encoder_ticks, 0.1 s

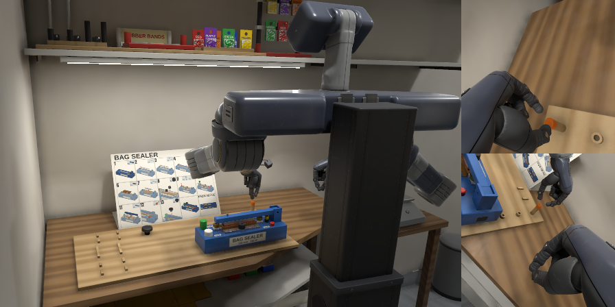R joints 73 58 -74 100 76 -75 -28, 473 -267 180, 0 0 -100, 70 71 0, 0, tips 10 46 123, 19 54 124, 6 44 68, -10 41 60, -22 40 54. L joints 0 70 -77 40 70 -46 -5, 656 -63 99, 0 0 -100, -74 68 0, 9, tips 16 -30 123, 16 -64 124, 6 -43 73, -10 -40 65, -21 -39 59. Torso joints 647. Base. Camera -737 489 657, 92 -29 -25, -30 -95 3
2877,2707,1205,3181,2917,1192,1729,0,10,46,123,19,54,124,6,44,68,-10,41,60,-22,40,54,2049,2841,1172,2503,2848,1530,1992,9,16,-30,123,16,-64,124,6,-43,73,-10,-40,65,-21,-39,59,647,0,0,2048

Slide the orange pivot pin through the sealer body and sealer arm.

2877,2707,1205,3182,2917,1191,1730,0,12,47,123,19,53,124,6,44,67,-10,41,60,-21,40,55,2037,2839,1184,2473,2866,1537,1946,9,15,-27,124,15,-67,125,6,-44,73,-10,-40,66,-21,-39,60,647,0,0,2048
